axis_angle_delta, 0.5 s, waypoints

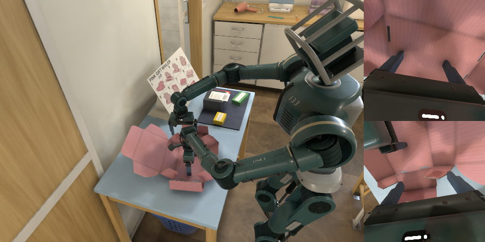R 556 -113 91, -7 -1 -100, 100 4 -7, 110. L 502 27 15, 0 0 -100, 5 -100 0, 100. Base. Camera 317 850 1019, 19 -74 -65, -98 -20 -6

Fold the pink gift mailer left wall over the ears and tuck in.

right position: -6.0 -0.4 0.4; rotation: -0.05 1.00 0.00 6.9; gripper: 11.0
left position: -0.1 0.2 -1.3; rotation: 0.79 0.62 -0.05 0.7; gripper: 10.0
base: 0.0 0.0 0.0
